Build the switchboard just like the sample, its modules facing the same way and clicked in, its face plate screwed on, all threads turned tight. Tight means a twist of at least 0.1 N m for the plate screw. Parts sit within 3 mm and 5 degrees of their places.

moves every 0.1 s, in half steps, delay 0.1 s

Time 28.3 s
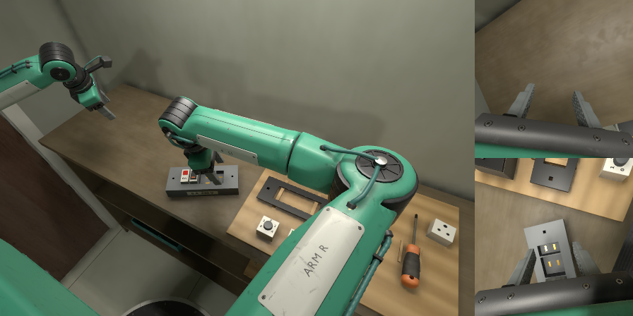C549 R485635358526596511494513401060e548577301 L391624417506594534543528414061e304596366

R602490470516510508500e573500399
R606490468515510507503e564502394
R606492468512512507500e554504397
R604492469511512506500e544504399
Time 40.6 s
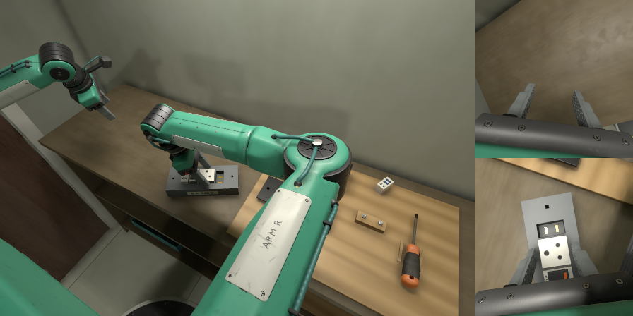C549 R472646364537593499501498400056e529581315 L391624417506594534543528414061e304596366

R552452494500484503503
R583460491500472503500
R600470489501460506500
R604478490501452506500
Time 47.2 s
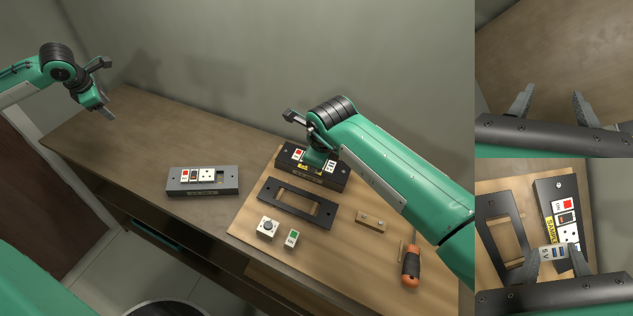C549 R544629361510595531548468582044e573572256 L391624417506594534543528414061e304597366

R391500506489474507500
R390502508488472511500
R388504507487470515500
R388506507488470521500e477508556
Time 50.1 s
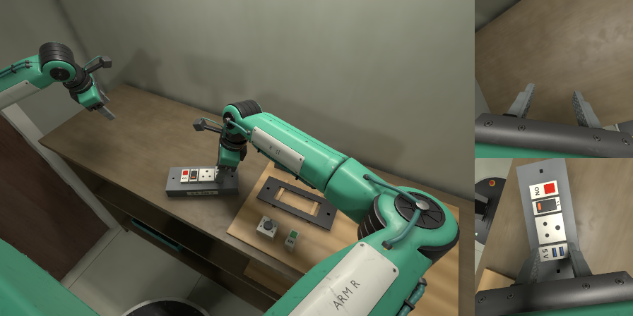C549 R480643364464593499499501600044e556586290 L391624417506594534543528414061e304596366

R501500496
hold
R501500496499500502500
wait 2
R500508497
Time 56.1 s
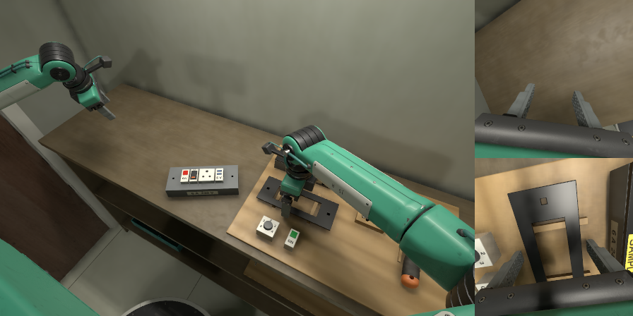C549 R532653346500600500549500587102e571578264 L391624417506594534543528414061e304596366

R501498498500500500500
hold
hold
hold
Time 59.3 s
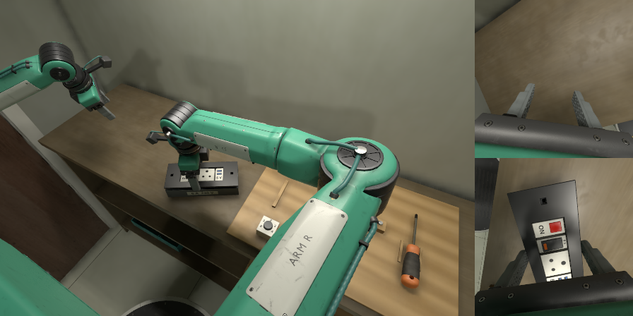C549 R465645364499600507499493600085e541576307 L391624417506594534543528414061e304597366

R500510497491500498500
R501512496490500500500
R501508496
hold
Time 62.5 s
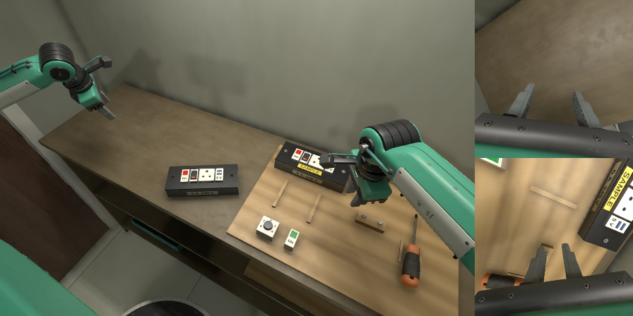C549 R567635334503600509495491599026e576571237 L391624417506594534543528414061e304596366

R543538479486500504500
R520530488492500501500
R507512495497500500500
hold
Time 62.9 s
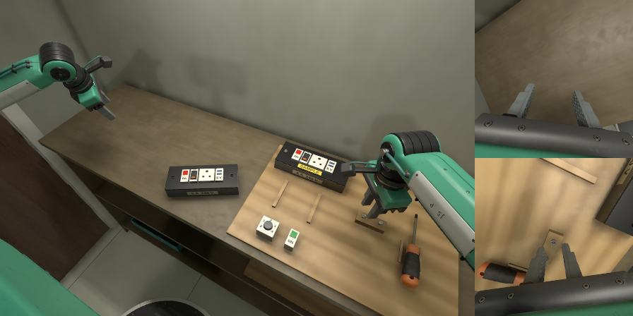C549 R576642331500600500495500600026e576573238 L391624417506594534543528414061e304596366

R498498499
hold
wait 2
R497498500
hold
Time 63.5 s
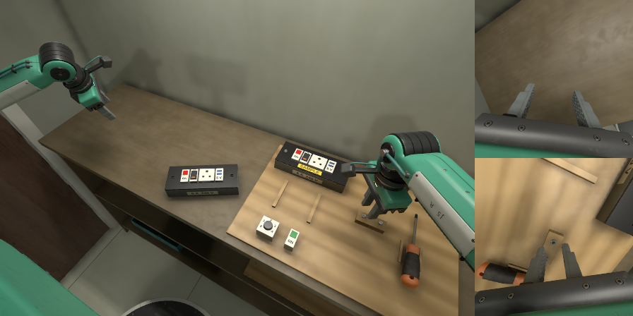C549 R576642331500600500495500600026e576573238 L391624417506594534543528414061e304596366

hold
hold
R500516497
R498534496
R498536499
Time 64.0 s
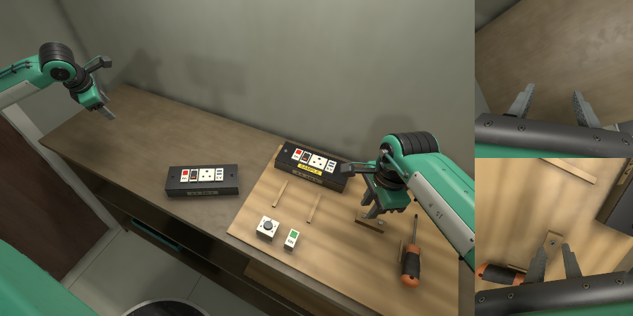C549 R576644331500600500495500600026e576574239 L391624417506594534543528414061e304596366

R498526499
R500512497
R500502497
hold
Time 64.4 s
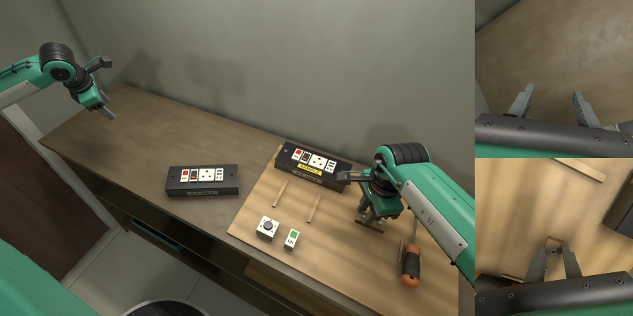C549 R576650331500600500495500600026e576576239 L391624417506594534543528414061e304596366

R498498499500500500474
hold
hold
hold
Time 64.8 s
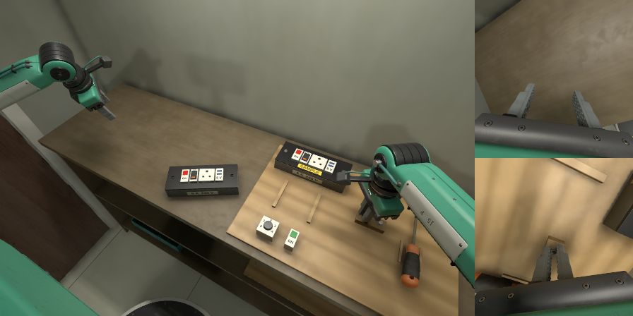C549 R576650331500600500495500600009e576576239 L391624417506594534543528414061e304596366

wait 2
R497472500
R487448503501496498500
R456442513504486498500
R423450522507476498500e498478512
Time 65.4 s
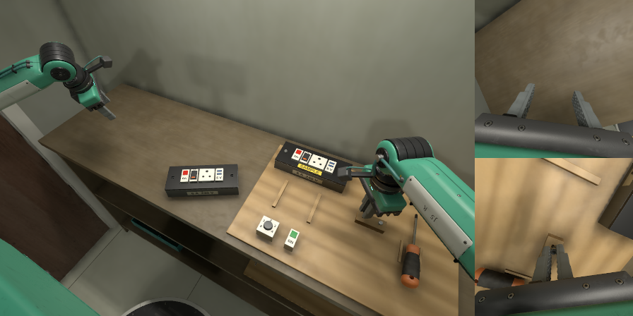C549 R575645332500600500493500600009e576575239 L391624417506594534543528414061e304596366

R403460529509464495500e497480526
R398472530511456493500e497488529
R396482531511452493500e496490533
R396486531511452493500
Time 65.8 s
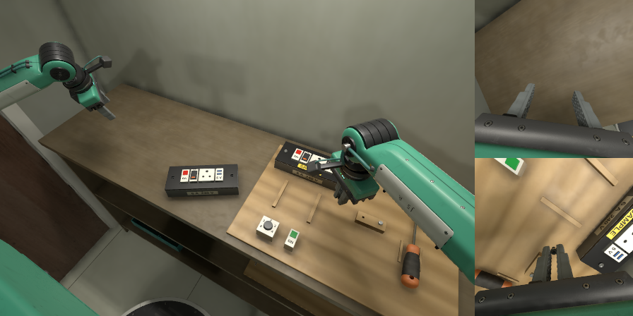C549 R555636337503600507468494595009e576571243 L391624417506594534543528414061e304596366

R395488530509452492500
R396488531508452491500
R395490530505452491500
R395492530505452491500
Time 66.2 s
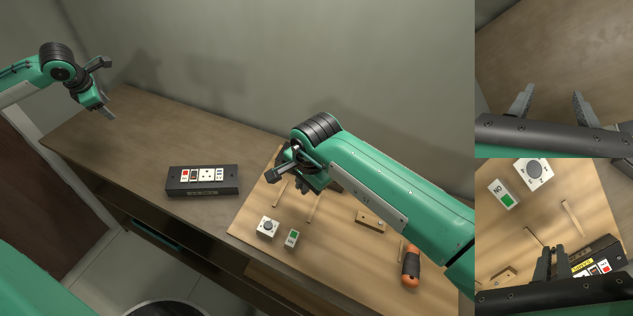C549 R533634343506599516436491576009e574569253 L391624417506594534543528414061e304596366

R396496529502452491500e475486578
R395498527499454492500
R396498526496454492500
R396498526495452493500
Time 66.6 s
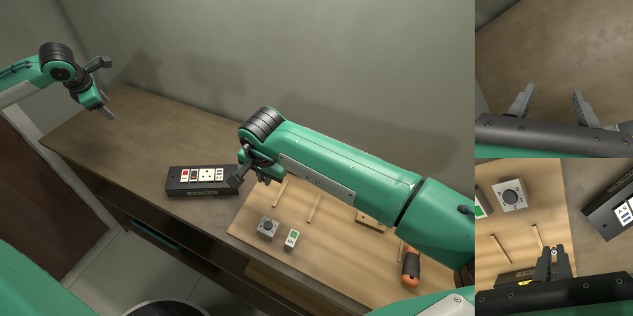C549 R509633349506598520413496549009e568566270 L391624417506594534543528414061e304596366

R396500526492452494500
R396502526492454494500
R394504524491454495500e435496589
R394506524488452498500e431500583
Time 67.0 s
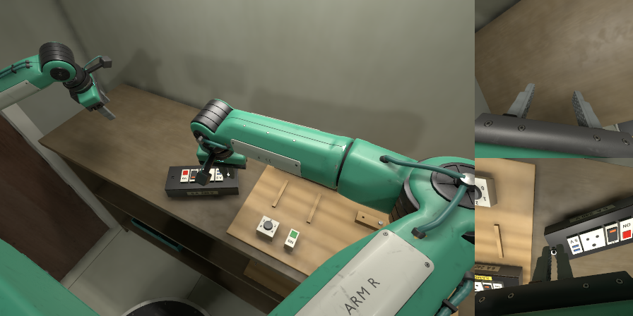C549 R486633355505599516401503514009e556566290 L391624417506594534543528414061e304596366

R394508524487452500500e427506580
R396510523487452500500
R400514521487454500500
R407520519486456501500
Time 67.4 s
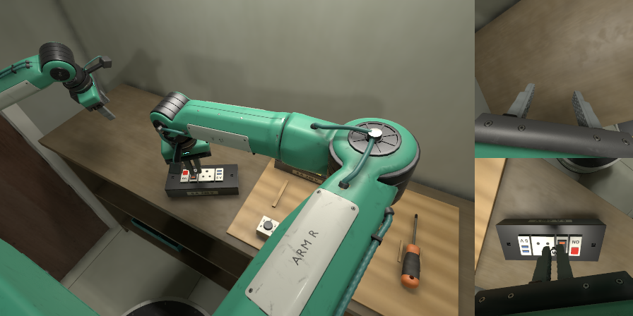C549 R463635360503600508403504478009e540566307 L391624417506594534543528414061e304596366

R429522514489464504500
R455522507495476503500
R479514501499488502500
hold
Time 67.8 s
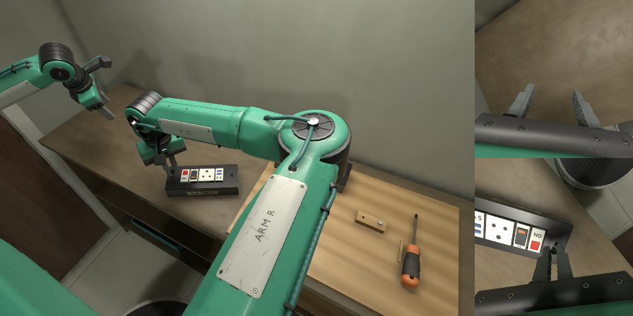C549 R447640363500600500412500452009e526571317 L391624417506594534543528414061e304596366

hold
hold
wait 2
R503498497
hold
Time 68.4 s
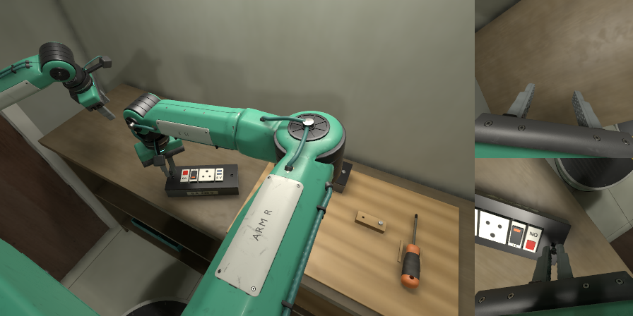C549 R446641363500600500413500451009e525572317 L391624417506594534543528414061e304596366

R503498497
hold
hold
R501508498
R501518498
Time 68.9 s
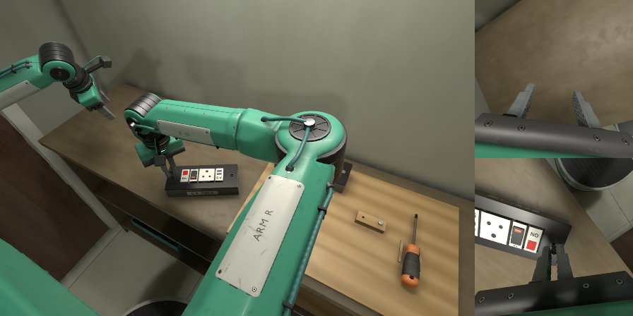C549 R446641363500600500413500451009e526572317 L391624417506594534543528414061e304596366

R500518497
R500514497
R501510496
R501508498
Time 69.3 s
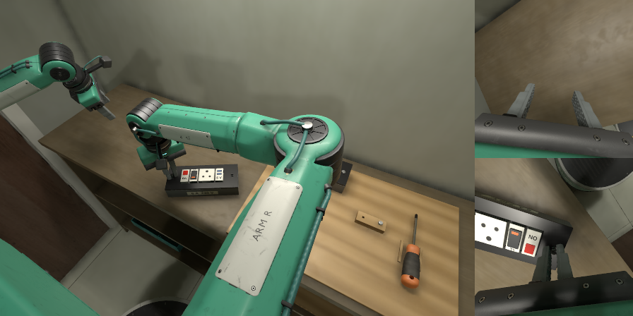C549 R446645363500600500413500451009e525574317 L391624417506594534543528414061e304596366

hold
hold
hold
R503502497500546500500
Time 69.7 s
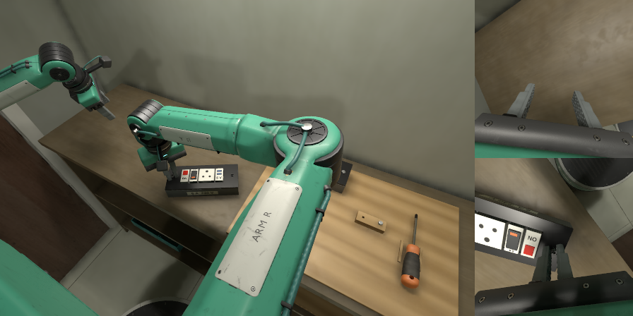C549 R446645363500600500413500451009e525574317 L391624417506594534543528414061e304596366

R503502497500592500500
R501502498500608500500
R501504498501608498500e495498503
R501502498501610498500
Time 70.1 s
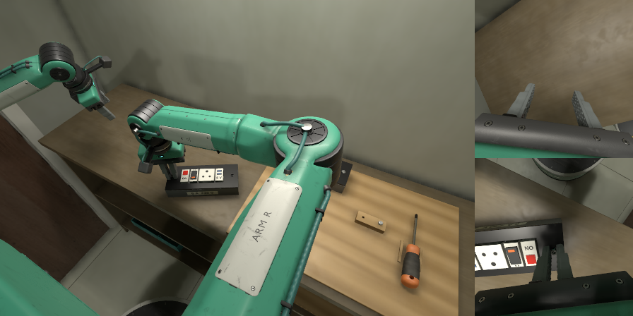C549 R446645363500600500400500502009e526574317 L391624417506594534543528414061e304596366

R501502498501610498500
R501502498501610498500
R501502498503610500500e496494502
R501502498503610500500
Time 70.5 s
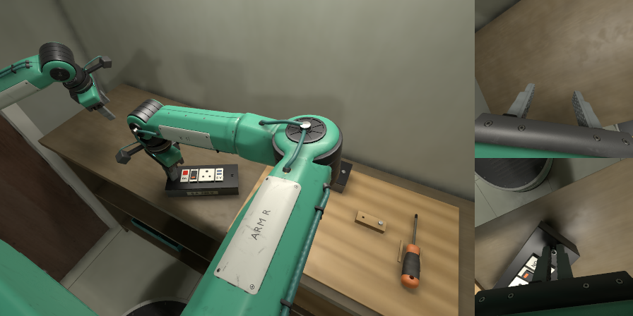C549 R446645363500600499433501574009e525574318 L391624417506594534543528414061e304595366

R501502498501608498500
R501502498501608498500
R501502498503610500500
R501502498503610500500
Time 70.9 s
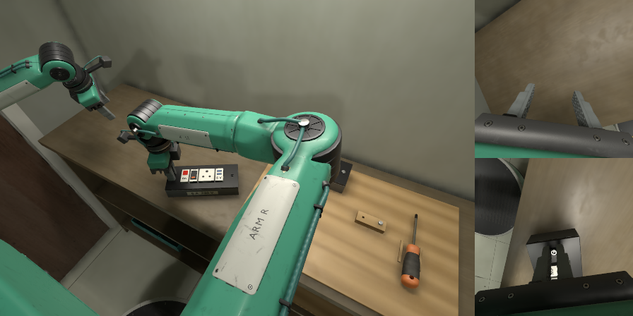C549 R446646363500600499508501600009e525572318 L391624417506594534543528414061e304596366

R501502498503610500500
R501502498503608500500
R501502498503610500500e496492502
R501502498501608498500
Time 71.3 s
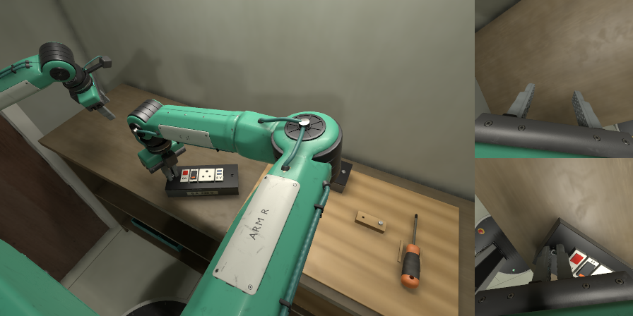C549 R446646363500600500578500562009e525572318 L391624417506594534543528414061e304596366

R501502498501608498500
R501502498503610500500
R501502498503610500500
R501502498501610498500
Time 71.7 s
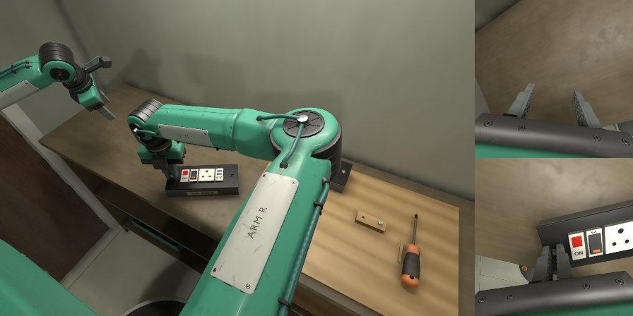C549 R446646363500600500599500486009e524570318 L391624417506594534543528414061e304596366

R501502498501610498500
R501502498503608500500e496492502
R501502498503608500500
R503502497500610500500
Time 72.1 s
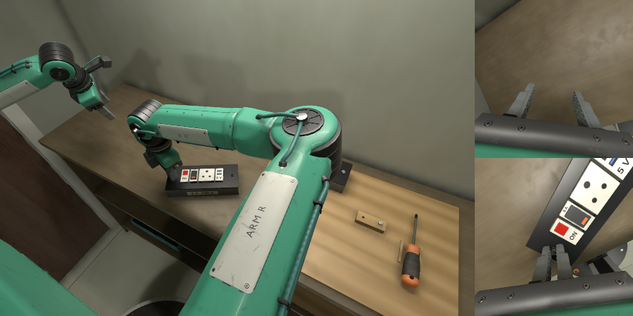C549 R446646363500600500558500418009e524569318 L391624417506594534543528414061e304596366

R503502497500602500500
R501498498501564498500
R501496498501524498500
R501494498
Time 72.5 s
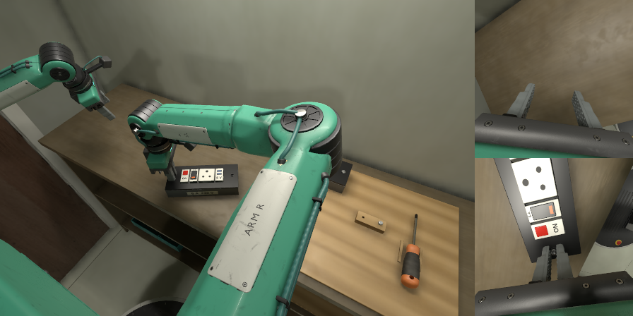C549 R446646363500600499494499400009e524568318 L391624417506594534543528414061e304596366

hold
hold
R501496498
R501498498502500501515
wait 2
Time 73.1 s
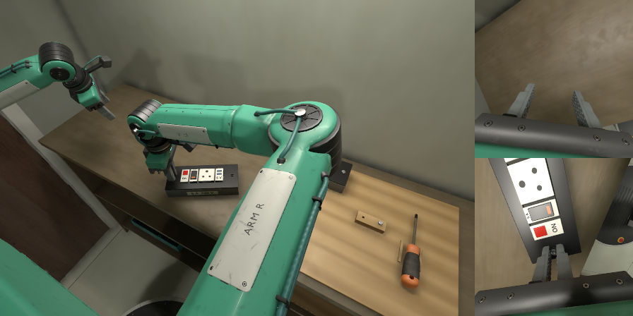C549 R446646363500600500492500400013e524568318 L391624417506594534543528414061e304596366

hold
R503496497
R508478494
R520458491501496498500
R551452485505488497500
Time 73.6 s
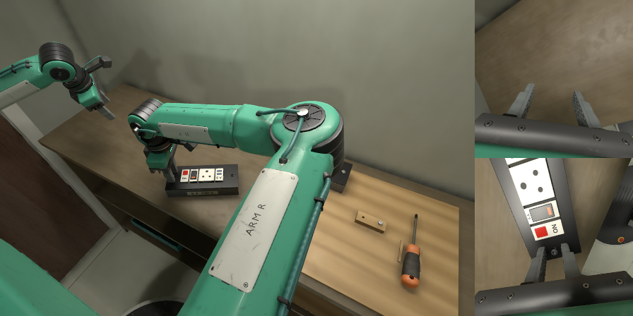C549 R447644363500600500492500400024e525567317 L391624417506594534543528414061e304596366

R582460476511482496500
R599470470514476493500
R604480471515470491500e574474432
R603484473515466491500
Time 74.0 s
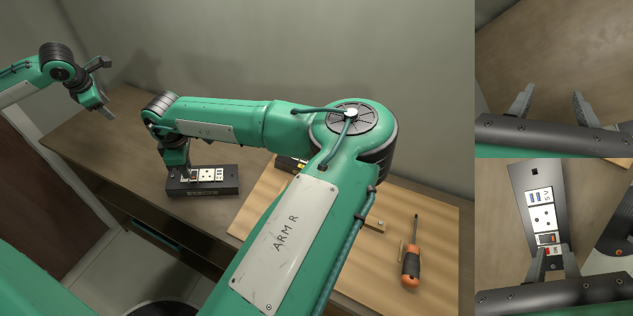C549 R463636360503600507505507400024e538560307 L391624417506594534543528414061e304596366

R601488472513466490500
R602490470512468489500
R604492471510468488500
R605494470507468488500e553494414
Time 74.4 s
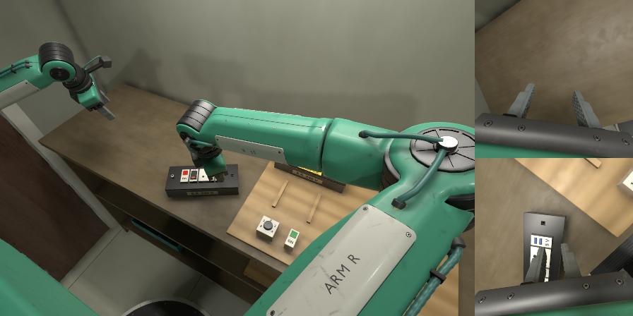C549 R485633354506598520531517406024e554557290 L391624417506594534543528414061e304596366

R602494470505470488500
R601496469502470488500
R602498467500468490500
R603500466499468492500e532508410
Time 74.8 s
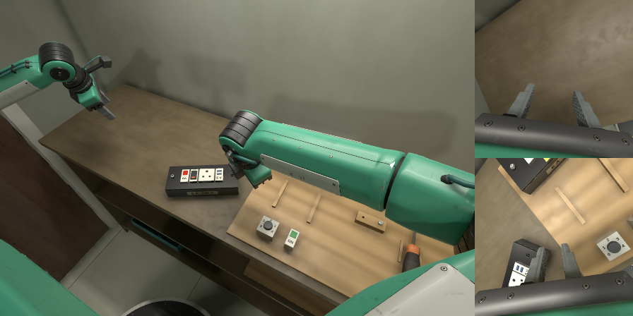C549 R508632349509596526553517417024e566557270 L391624417506594534543528414061e304596366

R603500466496468492500
R600500466494468492500
R600502466491470492500
R600504466489470494500
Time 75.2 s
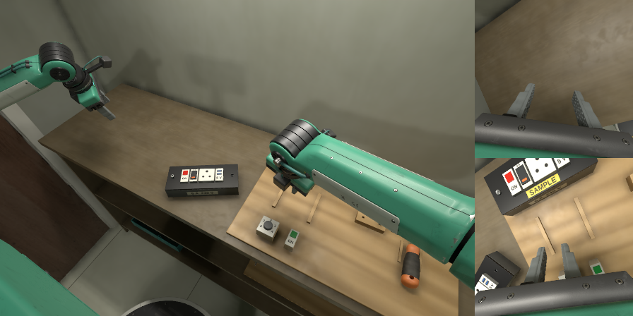C549 R530632343508596526573512433024e573559250 L391624417506594534543528414061e304596366

R600506466487468497500e508506447
R600508463484466497500
R599508465484466497500
R597512464483468499500
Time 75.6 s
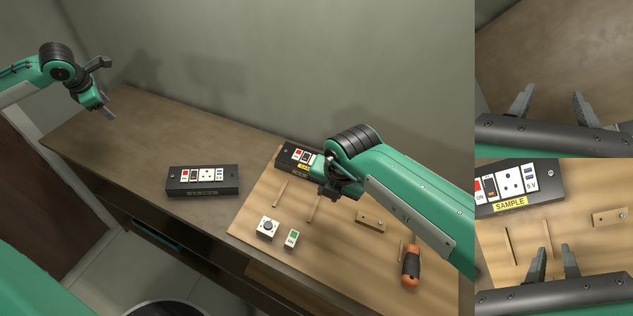C549 R553634336506598519587504451024e575561238 L391624417506594534543528414061e304596366

R597514464483468502500
R595518464482468503500
R586522467482470503500e501508508
R563524474485476503500e500504516
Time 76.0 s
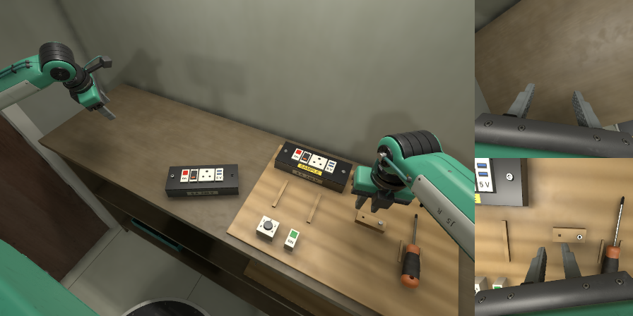C549 R574637329502600507596500473024e576565233 L391624417506594534543528414061e304596366

R538524485490484502500e500506516
R518516491497492500500
hold
hold
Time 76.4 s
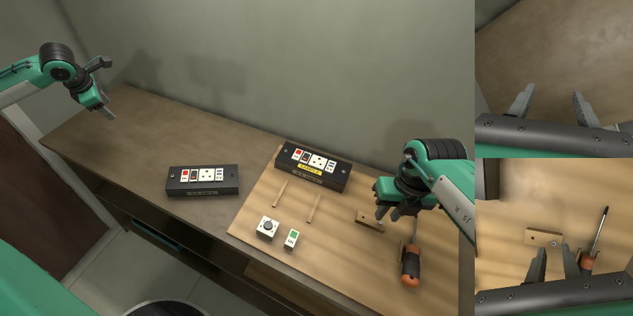C549 R585643326500600500599500486024e576566235 L391624417506594534543528414061e304596366

R498496499500500500500
hold
R500502500
R498518499
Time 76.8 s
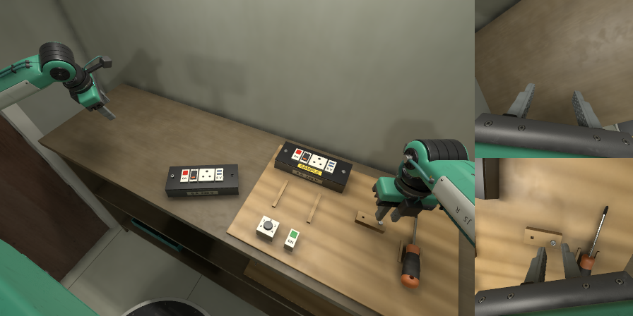C549 R585642326500600500599500486024e576566235 L391624417506594534543528414061e304596366

R497532497
R498532499
R498524499
R498512499
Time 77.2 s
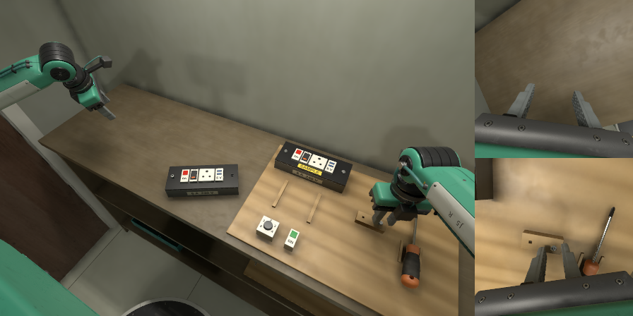C549 R584648326500600500599500486024e576568236 L391624417506594534543528414061e304596366

hold
hold
R498498499498498499476
hold
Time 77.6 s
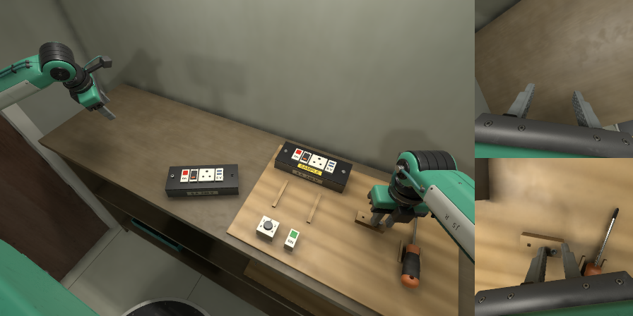C549 R584650326500600500599500486024e576569236 L391624417506594534543528414061e304596366

R498498499500500500500
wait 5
R498498499
hold
hold
R493476502500498500500
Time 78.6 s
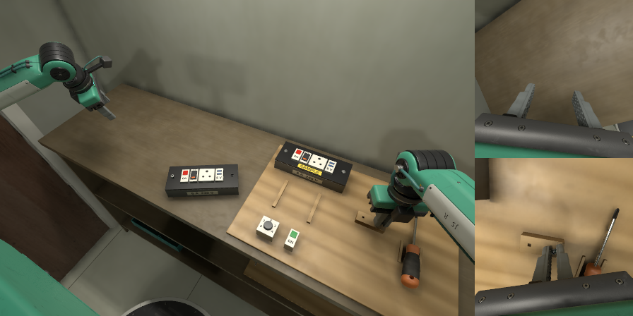C549 R584650326500600499599500487009e576569237 L391624417506594534543528414061e304596366

R485458506501490498500
R460454517505472497500
R440462526508452496500e498482506
R429472532508434494500e497484516
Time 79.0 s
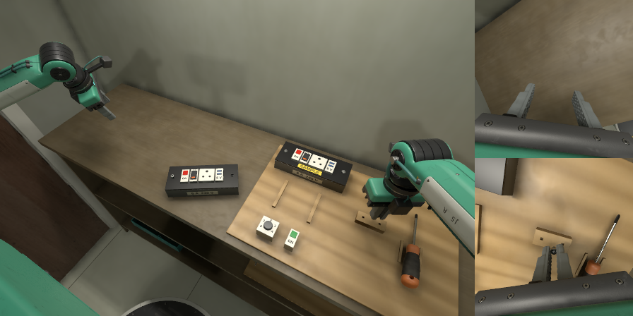C549 R579643328502600502600498502009e576567236 L391624417506594534543528414061e304596366

R428480534509424489500e498490519
R427484536507420488500e498492522
R425486534506418487500e497494529
R425490534504418485500e495490537
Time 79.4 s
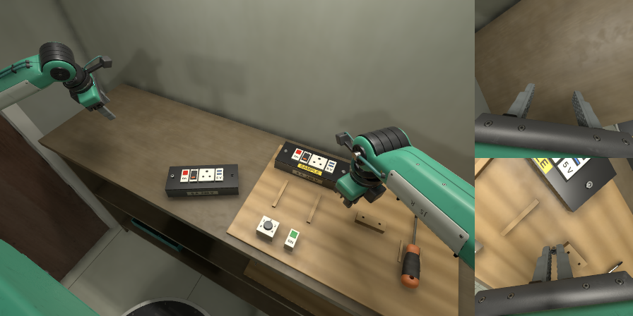C549 R563638336507599511582488556009e575564239 L391624417506594534543528414061e304596366

R425492534503420487500e493488543
R422492535499420486500
R424494533497420485500
R425494531496422486500
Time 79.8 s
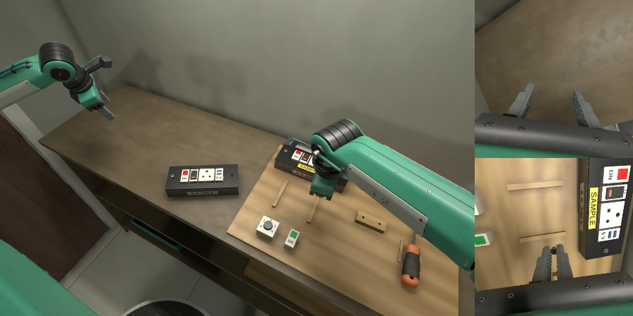C549 R546637343510598517533481592009e574561248 L391624417506594534543528414061e304596366

R425496531493420486500
R423498530490420487500e479482566
R422498532489420488500
R422498532488420490500
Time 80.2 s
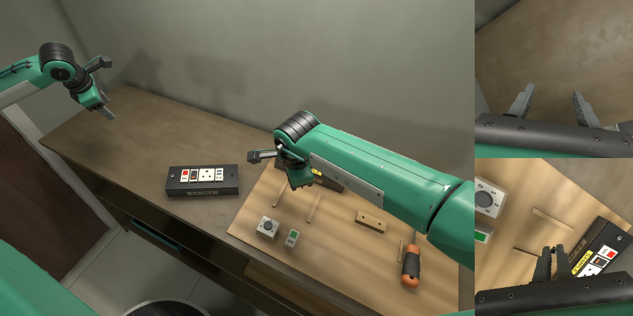C549 R529637350510598517472486595009e570559261 L391624417506594534543528414061e304596366

R423500530486420491500
R423502527487420494500
R423502527485420496500e463498570
R423506527484420497500e459500572
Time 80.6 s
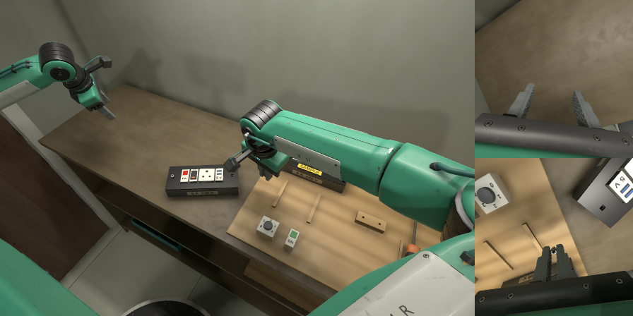C549 R512637356507599513422497563009e563558276 L391624417506594534543528414061e304596366

R423506527484420500500
R428510524485420503500
R439512520486424504500
R456514513490440502500
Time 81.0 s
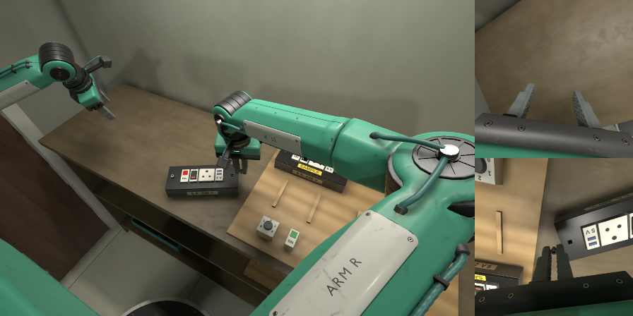C549 R495639362502600503400502507009e554559291 L391624417506594534543528414061e304596366

R470512509495460503500
R486508501497480503500
R498502499
hold
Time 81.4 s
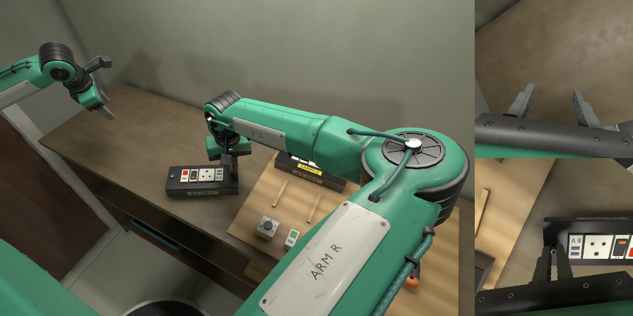C549 R490642364500600500402500481009e550563297 L391624417506594534543528414061e304596366

hold
hold
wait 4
R503510497
R501520498
